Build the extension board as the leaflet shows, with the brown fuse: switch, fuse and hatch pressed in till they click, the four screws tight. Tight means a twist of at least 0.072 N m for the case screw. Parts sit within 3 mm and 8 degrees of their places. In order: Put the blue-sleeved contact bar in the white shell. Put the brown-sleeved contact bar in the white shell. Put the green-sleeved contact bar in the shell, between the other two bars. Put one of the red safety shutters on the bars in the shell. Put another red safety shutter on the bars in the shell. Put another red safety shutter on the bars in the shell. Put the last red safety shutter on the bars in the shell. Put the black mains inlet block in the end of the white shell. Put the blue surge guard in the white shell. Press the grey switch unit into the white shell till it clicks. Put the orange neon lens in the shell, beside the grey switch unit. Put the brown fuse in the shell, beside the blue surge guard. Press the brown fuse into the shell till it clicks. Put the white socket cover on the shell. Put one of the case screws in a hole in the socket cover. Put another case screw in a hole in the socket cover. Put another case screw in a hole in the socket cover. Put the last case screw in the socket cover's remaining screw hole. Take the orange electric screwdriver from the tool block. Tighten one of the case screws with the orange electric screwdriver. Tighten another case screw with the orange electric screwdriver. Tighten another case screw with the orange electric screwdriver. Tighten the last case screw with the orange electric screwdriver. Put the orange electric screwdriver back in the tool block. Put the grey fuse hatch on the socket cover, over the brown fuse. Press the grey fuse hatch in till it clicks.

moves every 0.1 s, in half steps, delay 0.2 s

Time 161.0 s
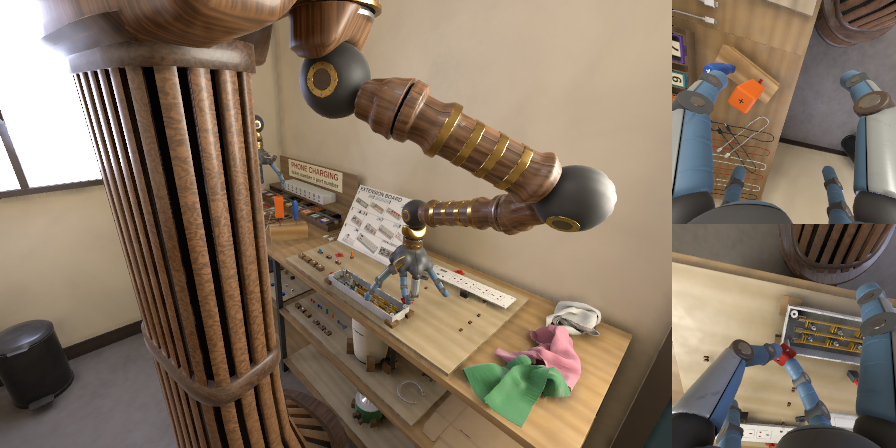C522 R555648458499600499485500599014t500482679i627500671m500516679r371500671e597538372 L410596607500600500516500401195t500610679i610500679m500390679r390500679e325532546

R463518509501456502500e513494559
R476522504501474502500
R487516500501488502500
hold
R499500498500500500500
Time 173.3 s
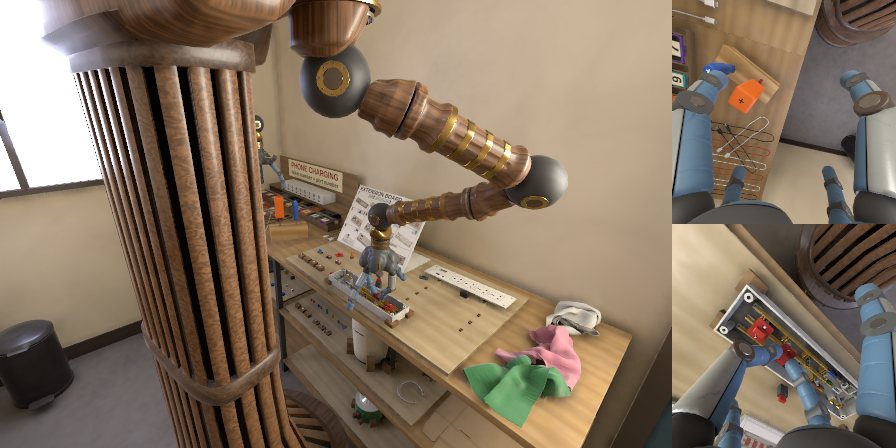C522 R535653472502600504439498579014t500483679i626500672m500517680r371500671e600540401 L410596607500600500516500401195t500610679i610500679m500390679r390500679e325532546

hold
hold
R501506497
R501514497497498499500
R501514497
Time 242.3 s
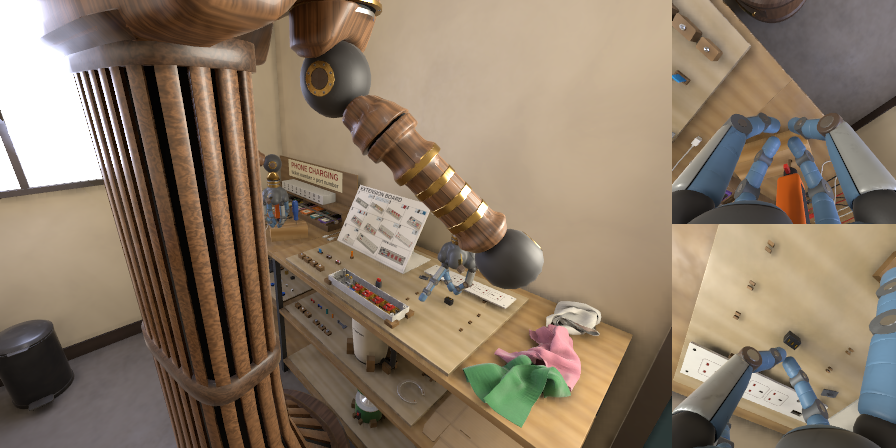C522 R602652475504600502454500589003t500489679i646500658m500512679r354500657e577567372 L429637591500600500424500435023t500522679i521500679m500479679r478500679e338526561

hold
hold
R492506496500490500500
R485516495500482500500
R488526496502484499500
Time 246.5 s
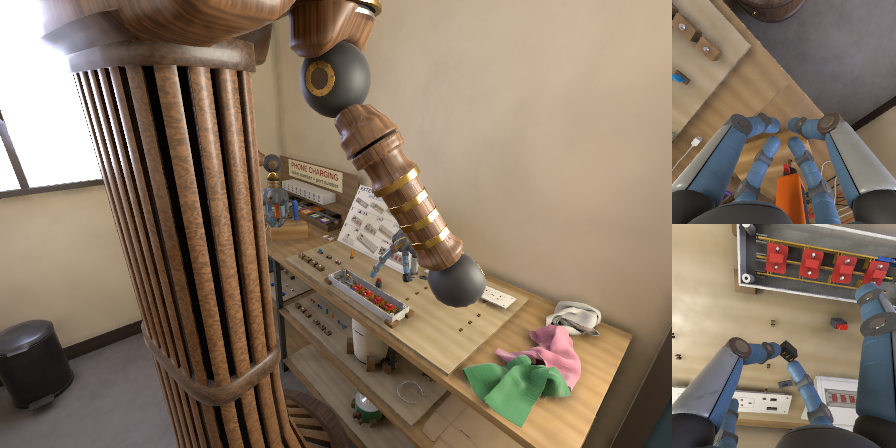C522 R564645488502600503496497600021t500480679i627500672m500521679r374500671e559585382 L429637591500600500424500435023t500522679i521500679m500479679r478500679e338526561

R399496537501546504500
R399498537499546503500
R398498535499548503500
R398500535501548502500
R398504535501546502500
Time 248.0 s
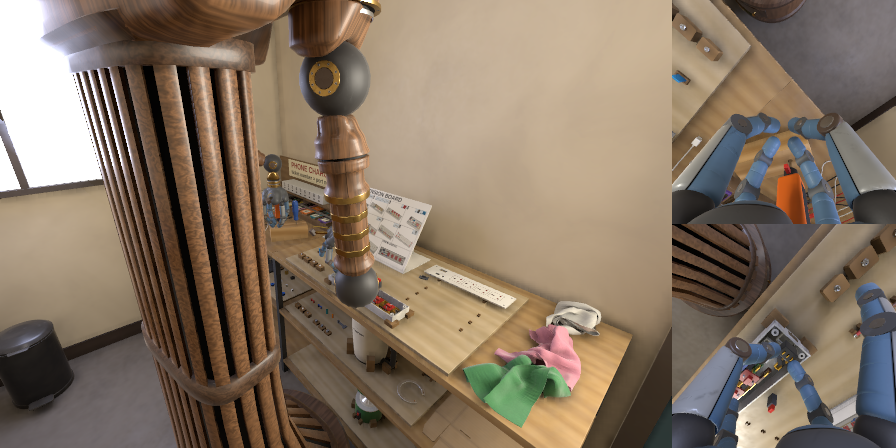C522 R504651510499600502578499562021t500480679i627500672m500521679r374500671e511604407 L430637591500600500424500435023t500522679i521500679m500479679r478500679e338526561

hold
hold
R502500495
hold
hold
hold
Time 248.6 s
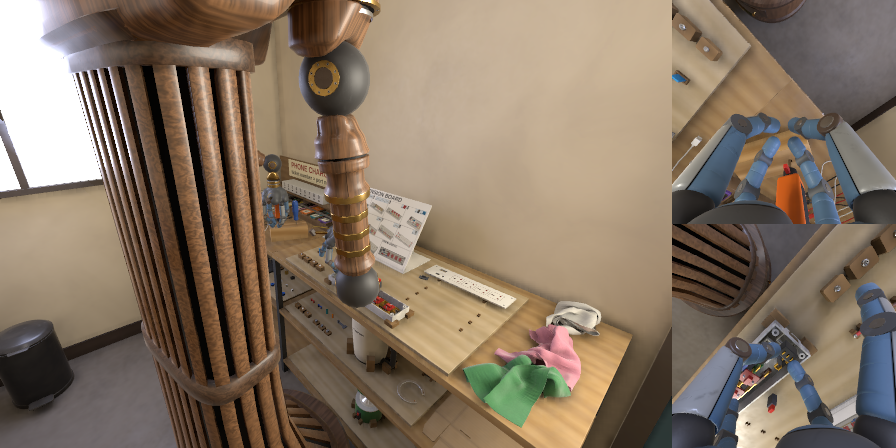C522 R505651510499600502578499563021t500480678i627500672m500521679r374500671e512604407 L429637591500600500424500435023t500522679i521500679m500479679r478500679e338526561

R499508498e486502503
R497518497499500498500
R497524497
R499524496
R501516496
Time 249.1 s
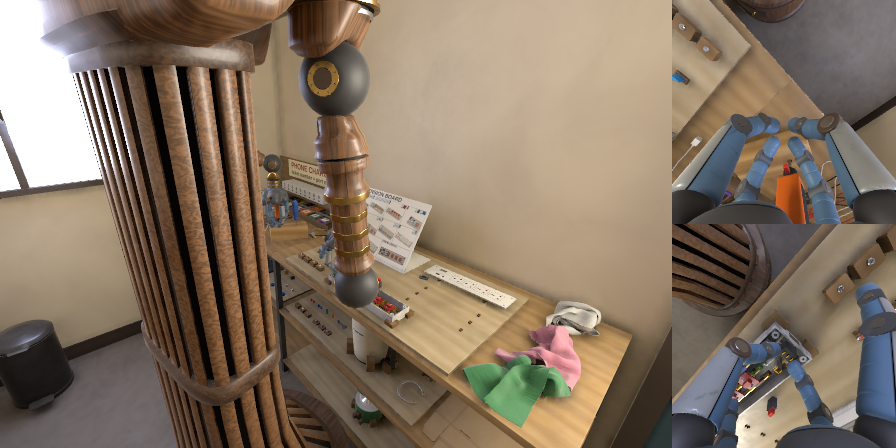C522 R504654510500600502578499563021t500480679i627500672m500521679r374500671e511604407 L429637591500600500424500435023t500522679i521500679m500479679r478500679e338526561

R501510497
hold
hold
hold
Rt500502499m500497499
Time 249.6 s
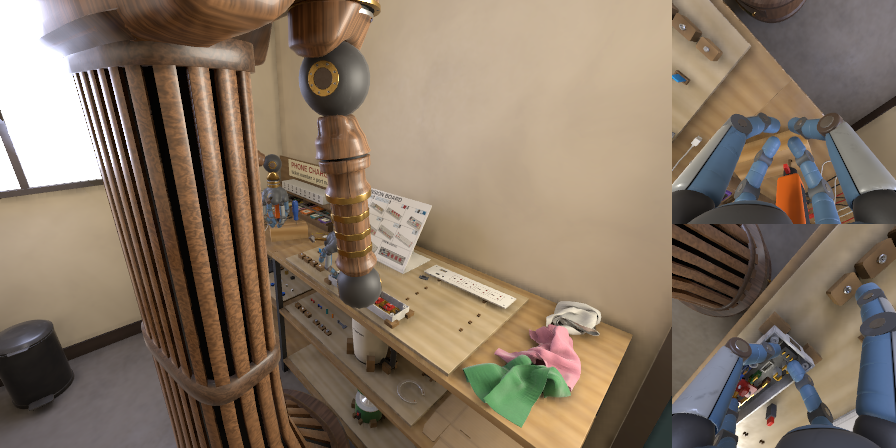C522 R504657510500600502578499563021t500480679i627500672m500521679r374500671e513604406 L429637591500600500424500435023t500522679i521500679m500479679r478500679e338526561

Rt500499500m500499500
Rm500501500
R501494496
R499492498
hold
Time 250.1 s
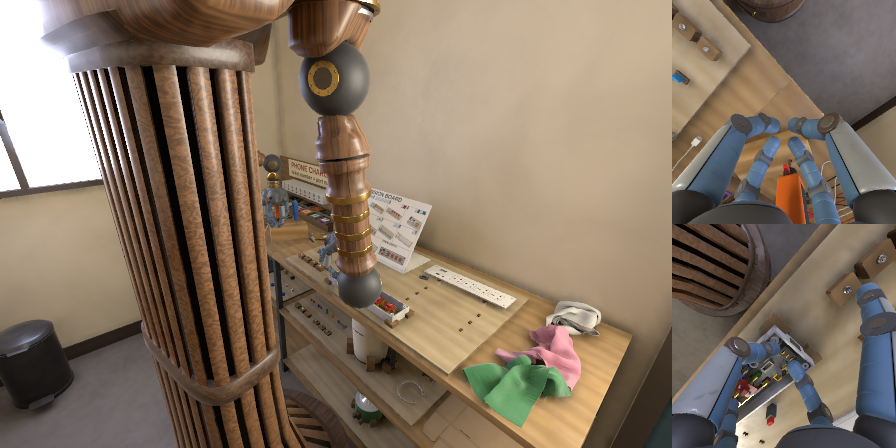C522 R504657510500600502578499563024t500478679i627500672m500521679r374500671e513604406 L429637591500600500424500435023t500522679i521500679m500479679r478500679e338526561

hold
hold
R501498496
R501500496
R501502497
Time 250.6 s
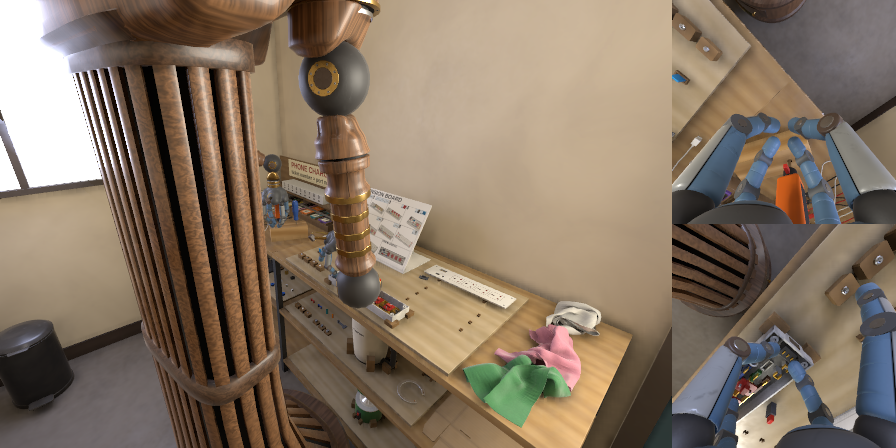C522 R504656510500600502578499563024t500478679i627500672m500522679r374500671e512604406 L429637591500600500424500435023t500522679i521500679m500479679r478500679e338526561

R501504497
R501504496
R501504496t500498500m500503500
hold
Rt500498500m500504500
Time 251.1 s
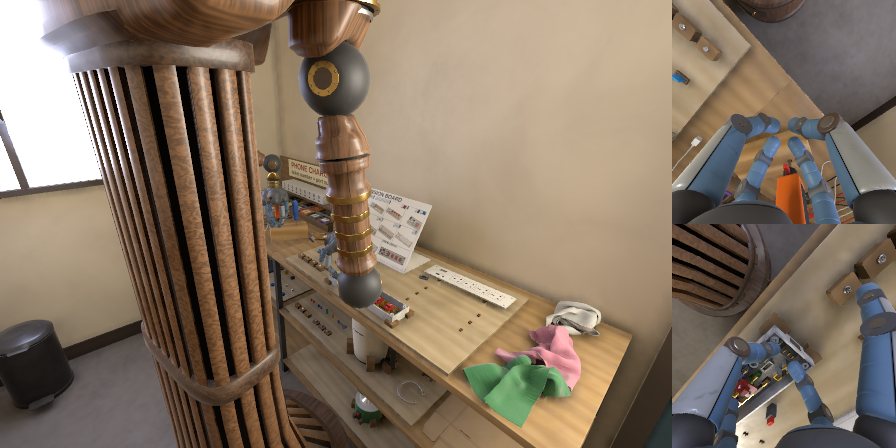C522 R504657510500600502578499563024t500479679i627500672m500522679r374500671e513604406 L429637591500600500424500435023t500522679i521500679m500479679r478500679e338526561

hold
Rm500504501
Rt500498500
R499496498m500504502
R501490497m500505502
R501490496m500504502
Ri501500499m500501501r499500499
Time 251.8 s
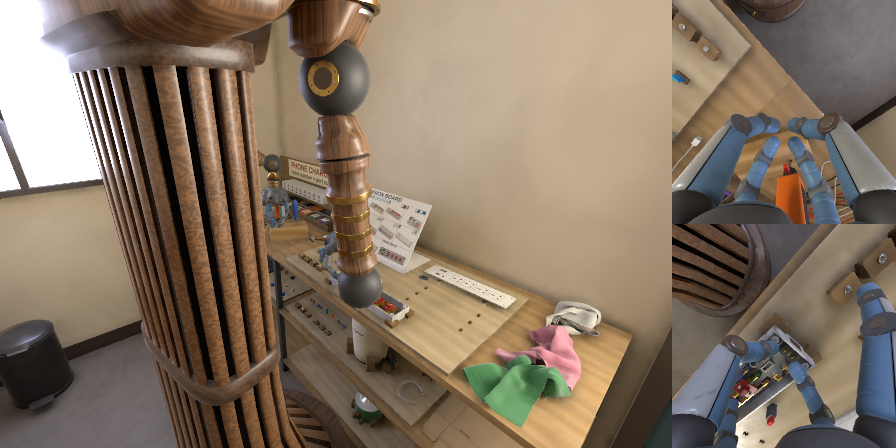C522 R504657510500600502578499563029t500476678i627500672m500524678r374500671e513604406 L429637591500600500424500435023t500522679i521500679m500479679r478500679e338526561

Ri510500494m500498500r490500494
R501498497i514500491r485500491
Ri514500490r485500490
Ri509500492r490500492
Ri505500495
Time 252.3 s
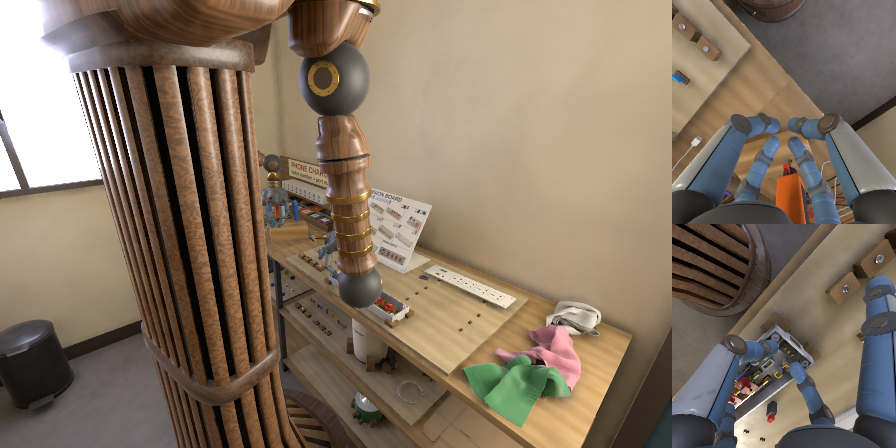C522 R504656510500600502578499563031t500475678i638500665m500525679r362500664e513604406 L429637591500600500424500435023t500522679i521500679m500479679r478500679e338526561

R499490496i506500495m500498499r496500497 L490492497
R499472496t500503499i504500496m500494497r502500501 L475480496
R498464507500494500500t500501501i506500495m500498500r498500499 L461478499
R492472520500482500500t500501500m500498500r499500500 L453484505
R485482529500474500500t500502499i501500499m500496499r504500503e377500543 L448490510
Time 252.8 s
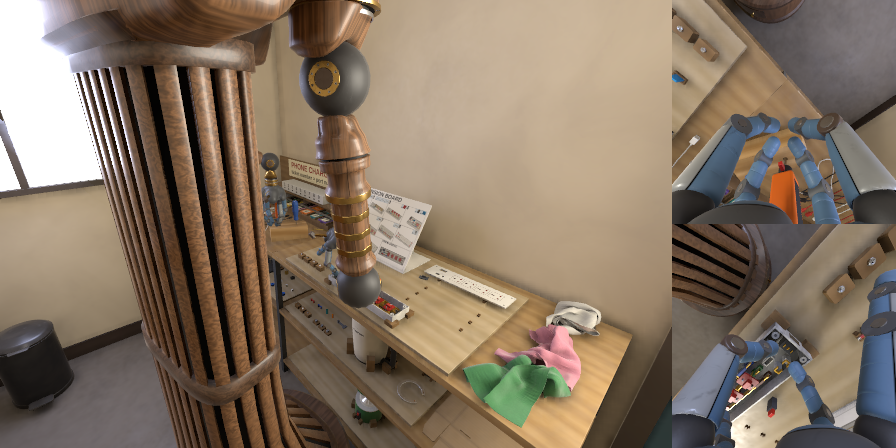C522 R505652511500600502578499563026t500476678i642500662m500522678r356500659e512604407 L426634591500600500424500435023t500522679i521500679m500479679r478500679e336524560

R484482531499472498500t500501500i503500497m500501500r500500499e379492548 L449492512
R482482545501466496500m500502501r499500499e390484561 L444494521
R476490562501452497500i505500496r497500497e400476577 L431494534
R474492575499442498500r497500497e411466588 L424494547
R471492585501436496500r495500496e414456596 L422496560
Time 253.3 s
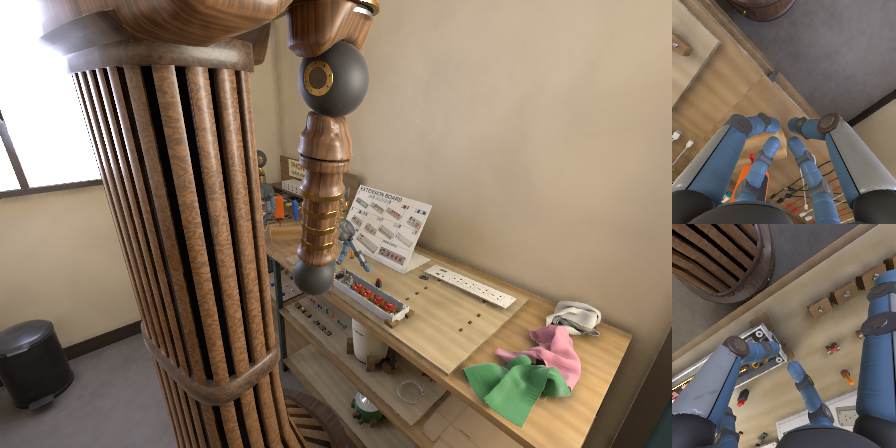C522 R500647521499600502557499582025t500478679i642500661m500522678r359500662e486603418 L411633596500600500424500435023t500522679i521500679m500479679r478500679e327519554

R467494591501432496500i501500499r492500493e416448597 L427500574
R467496591501430497500e424442596 L438506582
R469496590501430497500r496500496e436436594 L459510579
R468498588501430497500e448432589 L483516557
R467500589501432497500e458428590 L497518533
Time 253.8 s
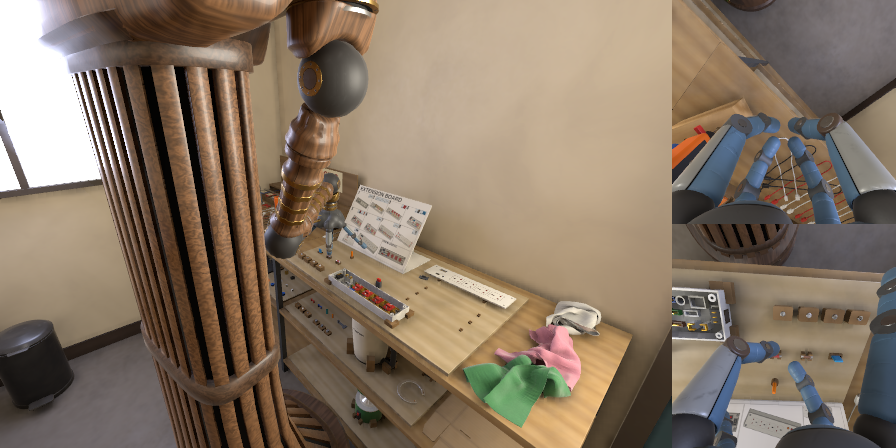C522 R492647545499600500498500600026t500477679i646500657m500523679r354500657e463590443 L392634615500600499424500435023t500522679i521500679m500479679r478500679e324515551

R468504586502432499500e468424588 L502510512
R469506579504438499500e482430579
R476512556504460499500e498454554 L501498496
R486514533504482499500
R495510515504494499500
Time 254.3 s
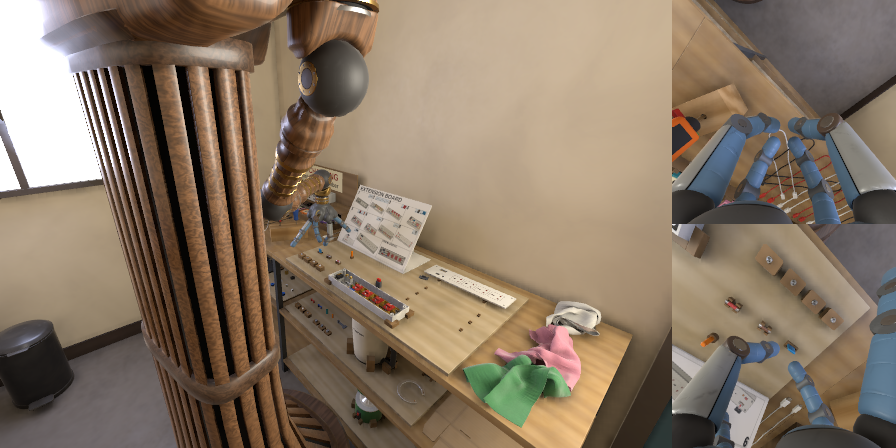C522 R484649568499600499441501581026t500478679i646500657m500523679r354500657e454571467 L390637622500600500424500435023t500522679i521500679m500479679r478500679e327517554

R499502503502498499500
R499500498
hold
hold
hold
R498510494502498499500
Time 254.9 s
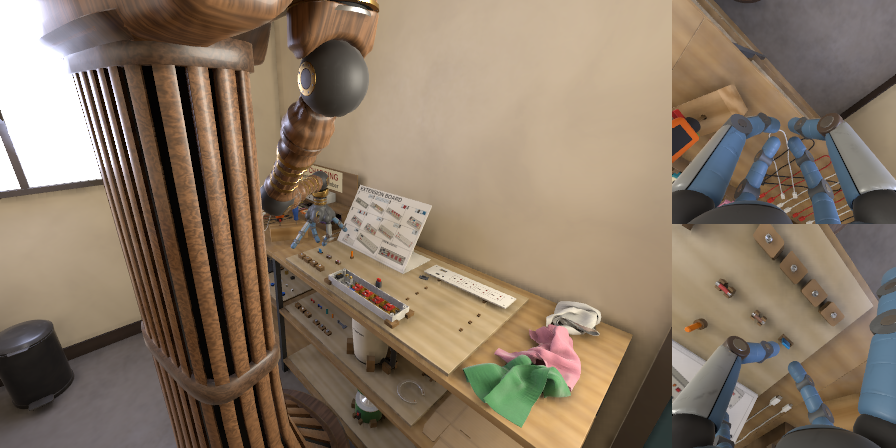C522 R482651571500600499437500578026t500478679i646500657m500523679r354500657e455569471 L390637622500600500424500435023t500522679i521500679m500479679r478500679e327518554

R496522489
R496528489500498500500
R498530494
R499526498
R501516497
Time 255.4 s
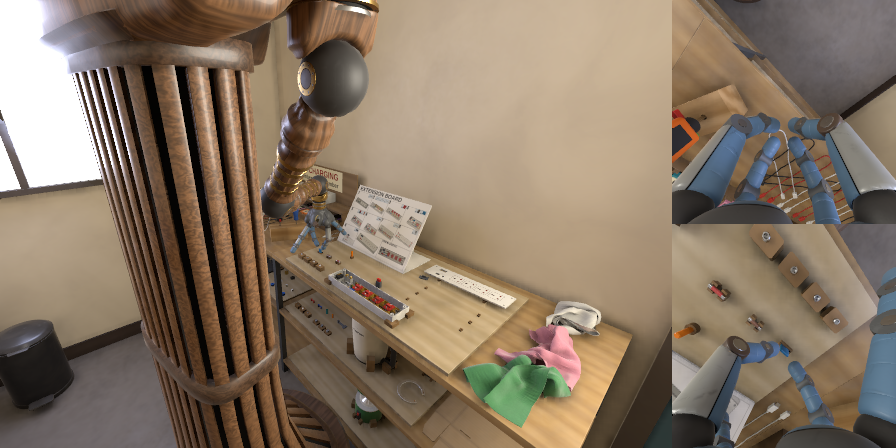C522 R482656570500600500436500577026t500478679i646500657m500523679r354500657e455570469 L390637622500600500424500435023t500522679i521500679m500479679r478500679e327518554

hold
hold
R499498496t500502500m500497500
Rt500505500m500495500
Rm500495500
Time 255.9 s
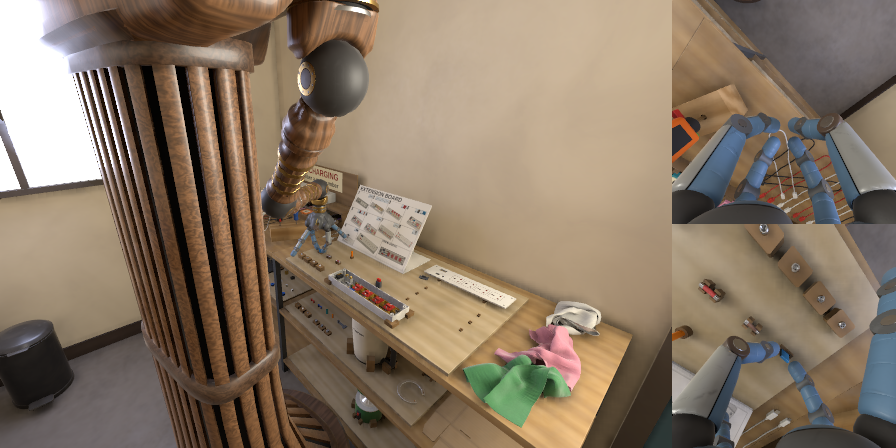C522 R482659570500600500436500577026t500478679i646500657m500523679r354500657e456571470 L390637622500600500424500435023t500522679i521500679m500479679r478500679e327518554

Rt500505500m500494500
Rt500505500m500494500
Rt500501500m500498499
Rt500503498i497500502m500494496r503500503
Ri494500505r506500505
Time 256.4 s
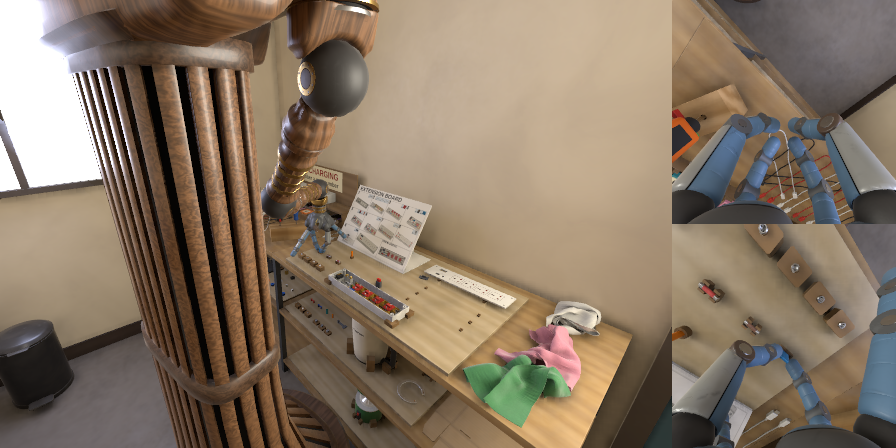C522 R482660570500600500436500577015t500483679i646500657m500518680r354500657e456571470 L390637622500600500424500435023t500522679i521500679m500479679r478500679e327518554

Rt500505498i492500506m500493497r508500506
Ri493500506r508500506
R501496497i493500505m500494498r507500505
R501492497i494500505
R501486497i495500503r505500504
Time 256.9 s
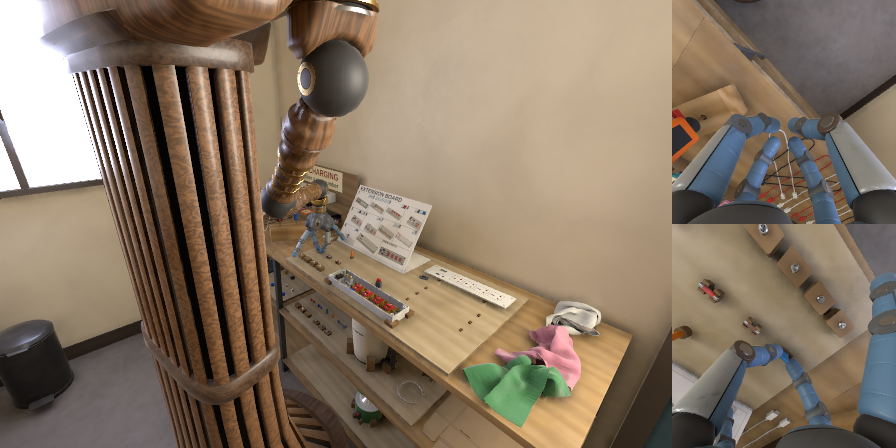C522 R482660570500600500436500577014t500483679i638500664m500517680r362500664e456571470 L390637622500600500424500435023t500522679i521500679m500479679r478500679e327518554

R499480496
R499474496
R501474496
R501478497
R501486497
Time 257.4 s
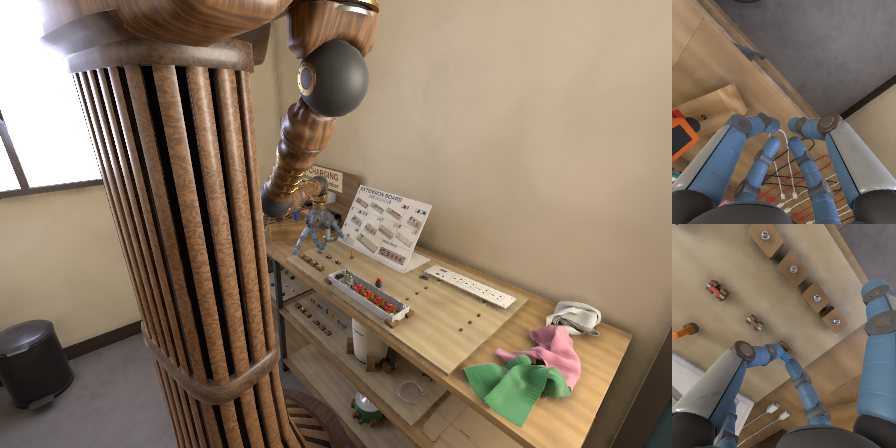C522 R481655570500600500436500577014t500484679i632500668m500517680r368500668e455570469 L390637622500600500424500435023t500522679i521500679m500479679r478500679e327518554

R501492497
hold
hold
R505486483
R513474465
R525474440e492532456
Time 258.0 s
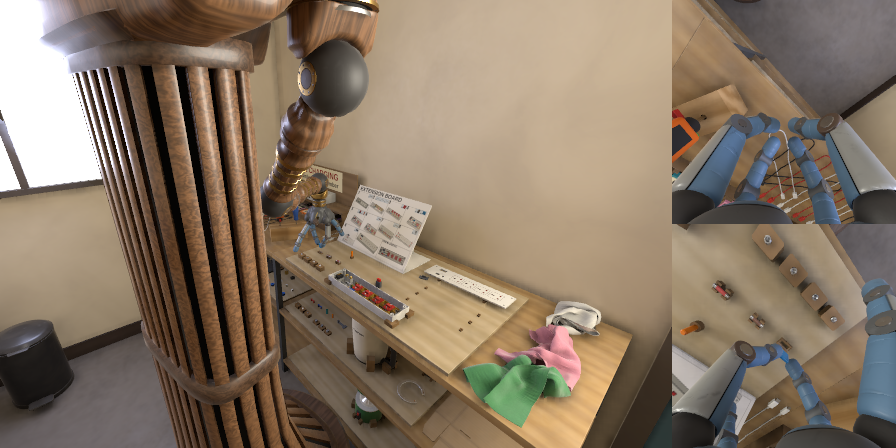C522 R482653570500600500436500577014t500484679i632500668m500517680r368500668e454570469 L390637622500600500424500435023t500522679i521500679m500479679r478500679e327518554

R535478415e497544439
R541484402e501548432
R543488401e507544431
R543492401e512544434
R540494400496500501500e518542432
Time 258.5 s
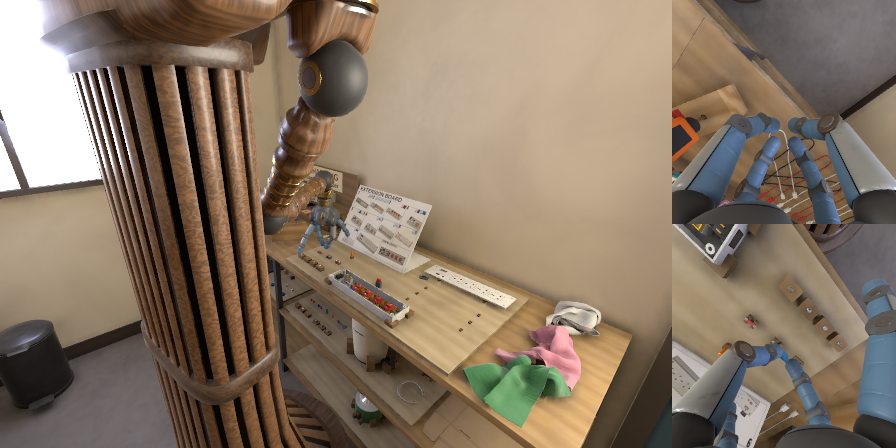C522 R489647553500600501436500577014t500484679i632500668m500517680r368500668e452580454 L390637622500600500424500435023t500522679i521500679m500479679r478500679e327518554

R541496398
R541498398
R542500399e524532432
R543502401e498514443
R539514403497502503500e485506448
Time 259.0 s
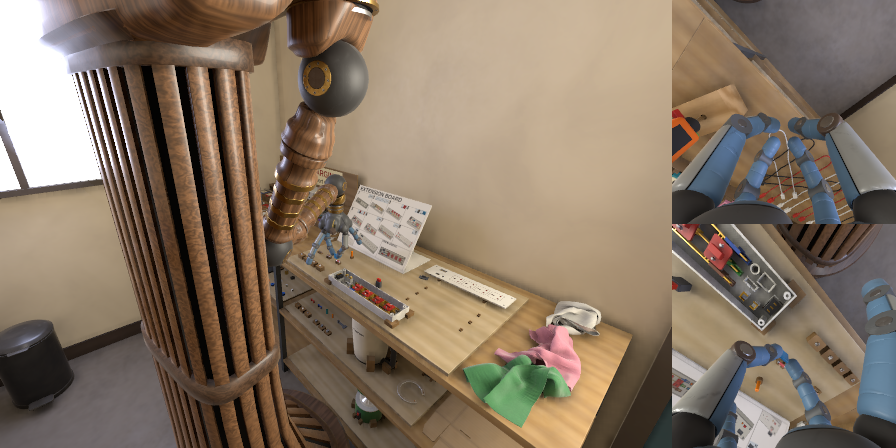C522 R500645526500600501436500577014t500484679i632500668m500517680r368500668e458592432 L390637622500600500424500435023t500522679i521500679m500479679r478500679e327518554

R533526411e490506450
R523532440e497504467
R511532471e500502487
R504522488e502502499
R502510493
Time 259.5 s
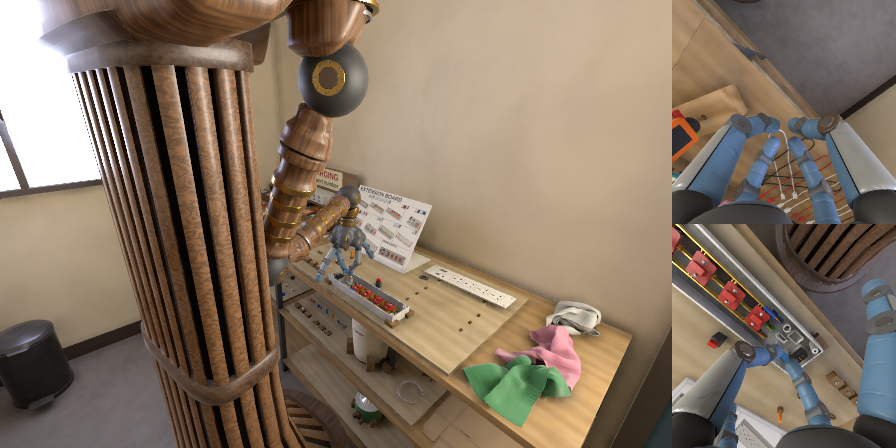C522 R510649504499600501437499577014t500484679i632500668m500517680r368500668e456595416 L390637622500600500424500435023t500522679i521500679m500479679r478500679e328518554

hold
hold
hold
R501510496498500501500
R501520496
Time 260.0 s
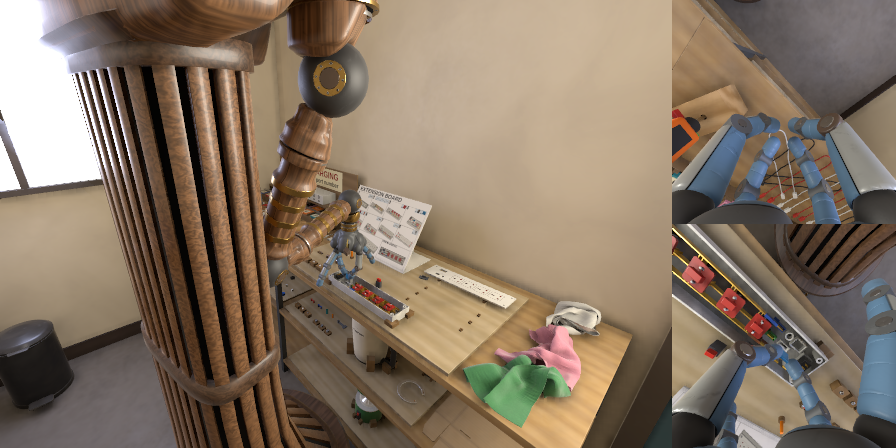C522 R511652503499600500437500578014t500484679i632500668m500517680r368500668e456596415 L390637622500600500424500435023t500522679i521500679m500479679r478500679e328518554

R501520497
R501518497
R501514497
R501508496
hold
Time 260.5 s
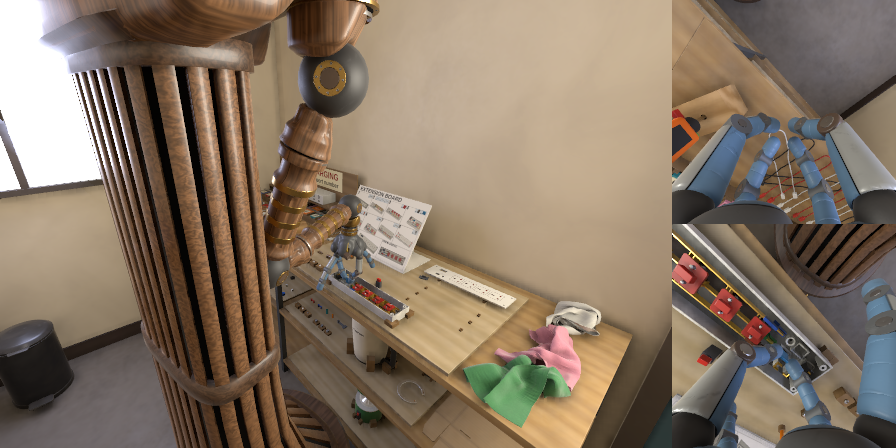C522 R511657502499600498437500578014t500484679i632500668m500517680r368500668e457596415 L390637622500600500424500435023t500522679i521500679m500479679r478500679e328518554

R499500498
hold
R501500497
Rt500503498m500495497
Rt500501499m500498499
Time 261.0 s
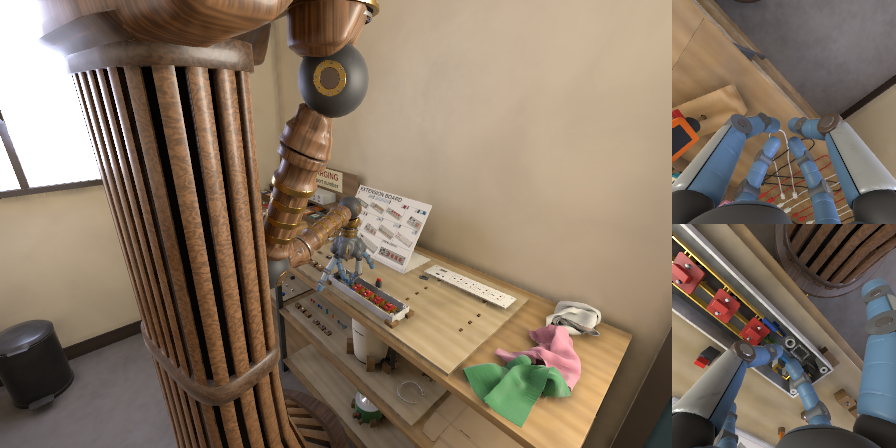C522 R511658502499600499437500578014t500484679i632500668m500517680r368500668e457596415 L390637622500600500424500435023t500522679i521500679m500479679r478500679e328518554

Rt500499500m500501500
Rt500499500
Rt500498500m500502500
Rt500497500m500503500
Rt500496500m500504500
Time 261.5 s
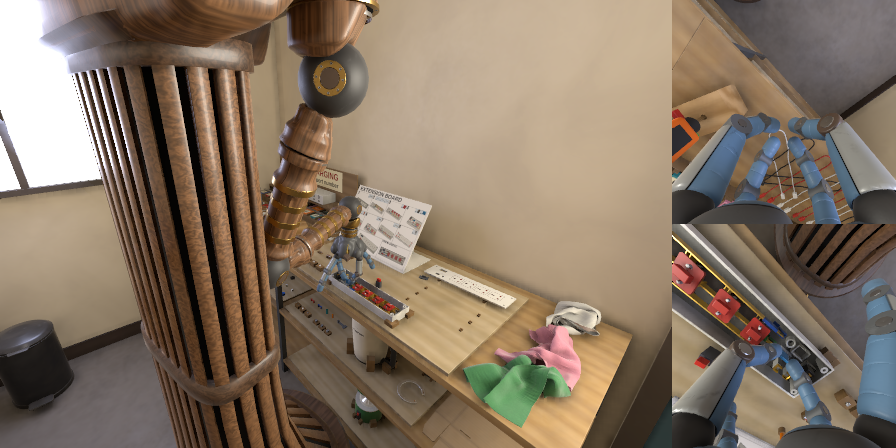C522 R511658502499600499437500578017t500482679i632500668m500519680r368500668e457596415 L390637622500600500424500435023t500522679i521500679m500479679r478500679e327518554

hold
hold
Rt500497501
hold
R501496497
R501492496t500497501
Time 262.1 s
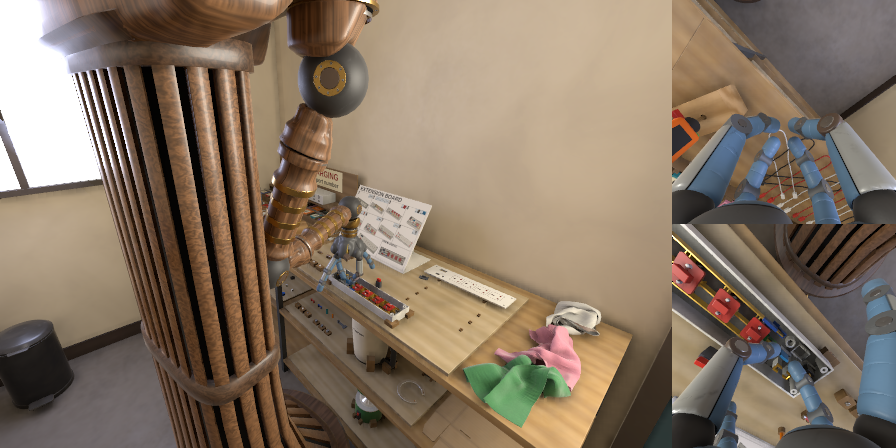C522 R511658502499600499437500577024t500479679i632500668m500522680r368500668e457596415 L390637622500600500424500435023t500522679i521500679m500479679r478500679e327518554

hold
Ri502500499r498500499
R499498498t500502499i508500495m500499499r492500494
Ri510500493r490500492
Ri509500493m500499499r490500492
Rt500501500i506500495r493500494
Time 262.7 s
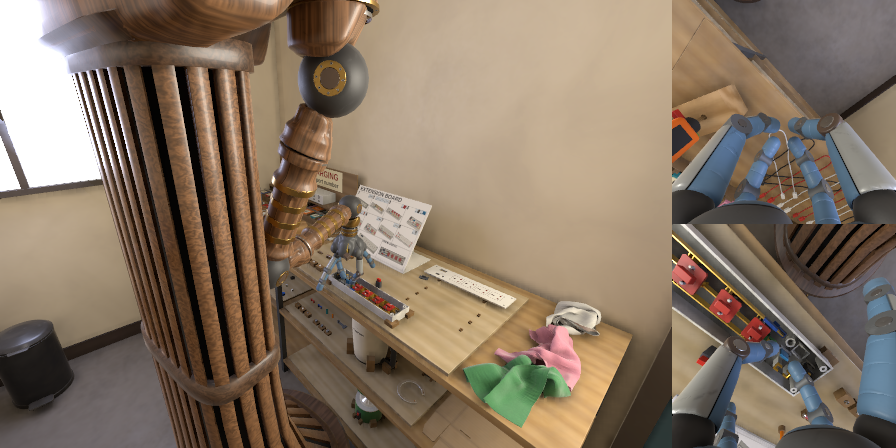C522 R511657502499600499437500578026t500477680i635500666m500522680r366500667e457596415 L390637622500600500424500435023t500522679i521500679m500479679r478500679e327518554

R501498497i504500496
R501486497r497500498
R505470496i502500498e501498508
R526460495e517502517
R549456495499498503500e541510525
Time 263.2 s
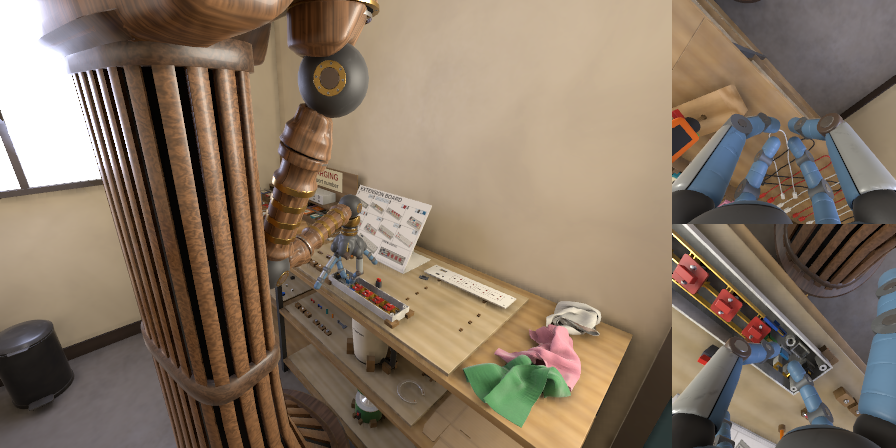C522 R511656502499600499437500578023t500479679i644500659m500521679r355500658e457596415 L390637622500600500424500435023t500522679i521500679m500479679r478500679e328518554

R571464491498498505500e562518530
R584474491496498506500e573518531
R578484491496498506500e573516524
R565492491e572514510
R559494491499498503500e558510508
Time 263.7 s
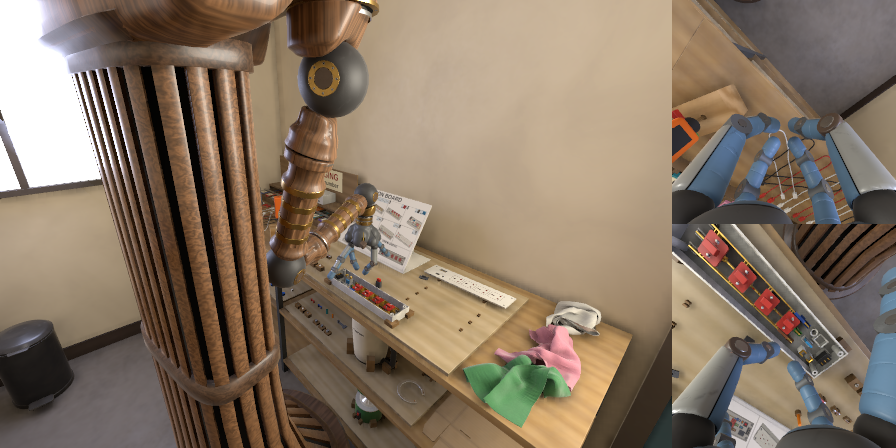C522 R525646501496600496436501577023t500479679i646500657m500521679r354500658e469599421 L390637622500600500424500435023t500522679i521500679m500479679r478500679e328518554

R546502492e538504512
R528514494501500502500
R514514497
R506508498
R503502497
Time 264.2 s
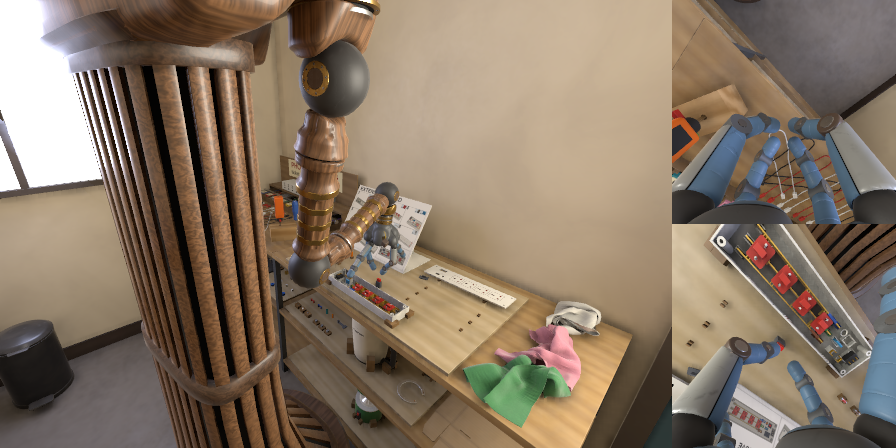C522 R539646500493600494435500576023t500479679i646500657m500521679r354500658e482601424 L390637622500600500424500435023t500522679i521500679m500479679r478500679e327518554

hold
hold
R501512496500494500500
R501524496500490500500
R499532496500492500500
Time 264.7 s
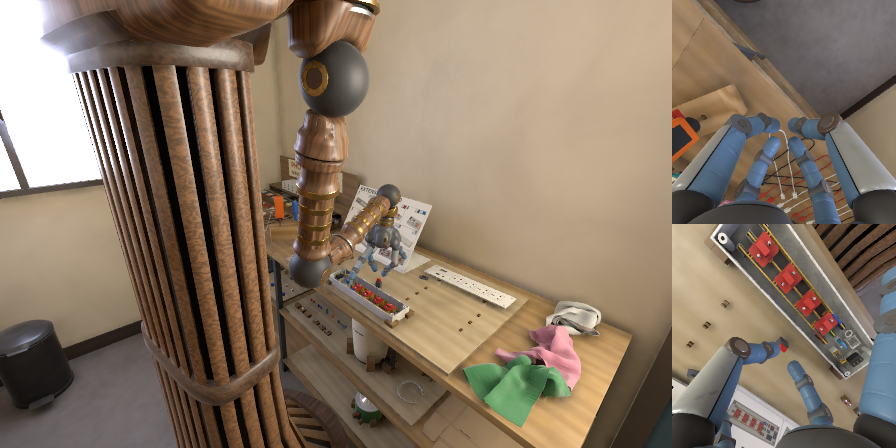C522 R540648500494600494435500576023t500479679i646500657m500521679r354500658e483601423 L390637622500600500424500435023t500522679i521500679m500479679r478500679e327518554

R499532496
R501524497
R499516498
R501508496
R501502496
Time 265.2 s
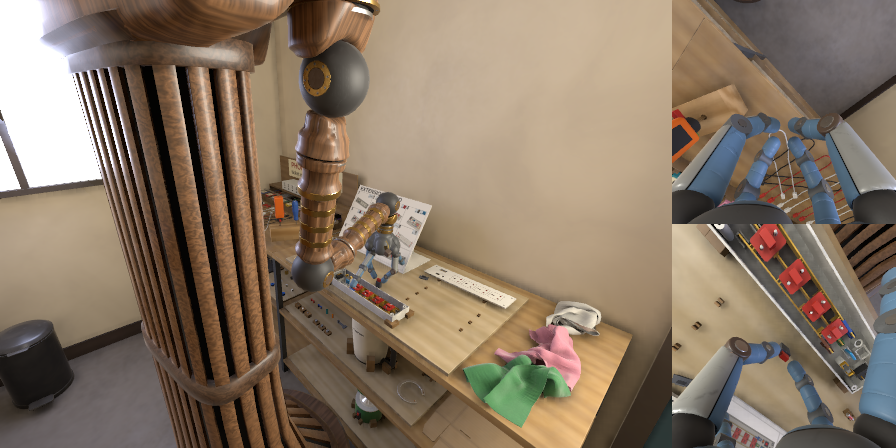C522 R540655500494600493431501572023t500479679i646500657m500521679r354500658e484602421 L390637622500600500424500435023t500522679i521500679m500479679r478500679e327518554

hold
Rt500503500m500497500
Rt500505500m500495500
Rt500505500
Rt500505500m500495500
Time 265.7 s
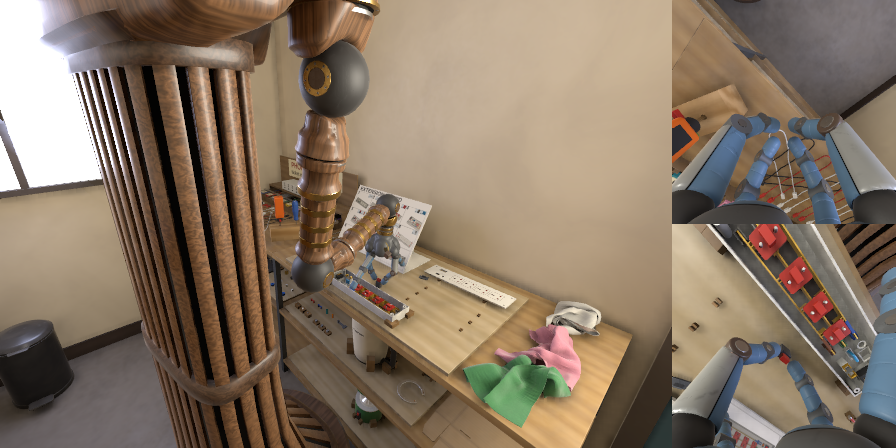C522 R540656500494600494431500572020t500480679i646500657m500520679r354500658e484602420 L390637622500600500424500435023t500522679i521500679m500479679r478500679e327518554

Rt500505500m500495500
Rt500501499m500498499
Rt500505497i497500502m500492495r502500502
Rt500509494i493500506m500485491r506500505
Rt500512493i492500506m500482489r507500506
